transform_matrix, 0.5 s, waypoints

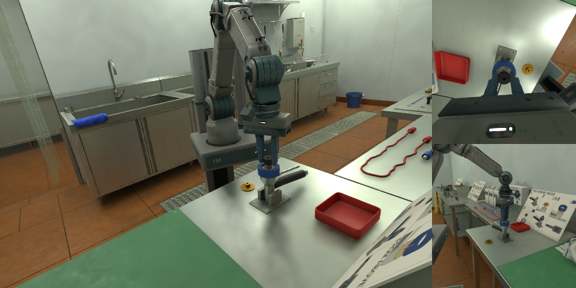R 547 -9 918, 1 0 -100, -74 -67 0, 25. Base. Camera 1093 -266 1205, -91 20 -36, 26 96 -11
matrix: 0.668 -0.744 0.009 0.547 -0.744 -0.668 -0.005 -0.009 0.009 -0.003 -1.000 0.918; gripper: 0.025
base: 0.000 0.000 0.000

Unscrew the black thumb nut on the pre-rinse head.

matrix: 0.966 0.258 -0.001 0.546 0.258 -0.966 -0.002 -0.009 -0.001 0.002 -1.000 0.917; gripper: 0.000
